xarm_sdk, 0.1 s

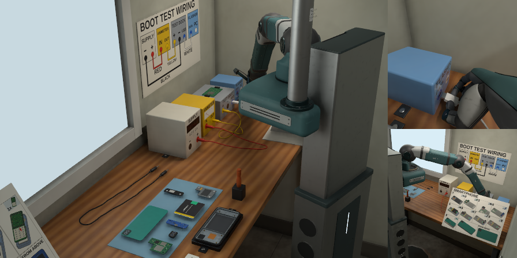R 661 -426 845, 51 17 -84, 26 -96 -4, 4, tips 18 33 106, 19 59 108, 6 45 63. Base. Camera -763 1199 1755, 66 -61 -45, -69 -72 -4
arm.set_servo_cartesian([661.4, -426.0, 844.9, -177.2, -32.2, 13.8])
arm.set_gripper_position(33)
arm.move_thumb(17.7, 33.2, 106.3)
arm.move_index(18.8, 58.6, 108.2)
arm.move_middle(6.3, 45.3, 63.1)
base.move(0.0, 0.0, 0.0)

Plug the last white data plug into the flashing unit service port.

arm.set_servo_cartesian([664.9, -423.9, 845.4, -177.5, -32.1, 14.2])
arm.set_gripper_position(0)
arm.move_thumb(19.7, 49.1, 97.2)
arm.move_index(21.6, 42.4, 97.8)
arm.move_middle(6.3, 45.4, 63.1)
